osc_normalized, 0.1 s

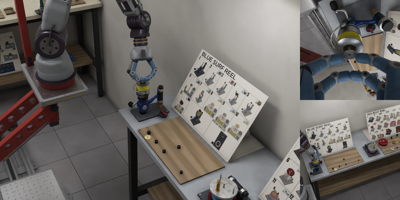R 547 -249 181, -12 -42 -90, 96 -27 0, 19, tips 18 -17 131, 18 18 131, -18 6 130, -18 -6 130. Base. Camera -119 -1538 1105, 39 72 -58, 88 -47 1

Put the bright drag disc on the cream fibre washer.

[-0.001, -0.003, -0.014, 0.000, 0.000, 0.000, 0.93, 0.000, 0.000, 0.000, 0.000, 0.000, 0.000, 0.000, 0.000, 0.000, 0.000, 0.000, 0.000, 0.000, 0.000, 0.000]
